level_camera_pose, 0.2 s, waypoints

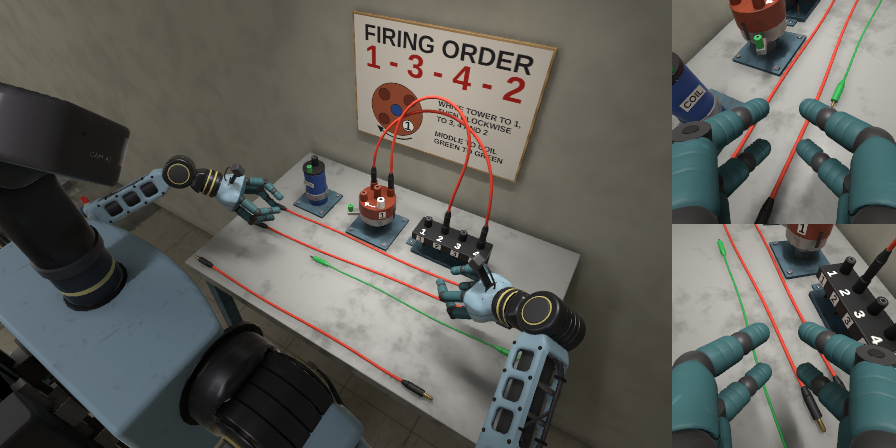R 175 670 466, -40 58 71, 81 -15 57, 20, tips 18 -18 131, 19 18 131, -19 18 131, -19 -18 131. L -198 685 721, 84 55 0, -10 16 -98, 21, tips 18 19 131, 19 -19 131, -19 -19 131, -19 18 131. Base. Camera 799, -5 72 69, 100 7 0
R544668367460558571581485557020t500500500i500500500m500500500r500500500 L451671430584555500490516402021t500500500i500500500m500500500r500500500 B500500500

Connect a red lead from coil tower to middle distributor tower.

R547670367471576557575481564020i500499500m500499500r500501500 L447675434569573501481520404021t500499500i500501501r500499500
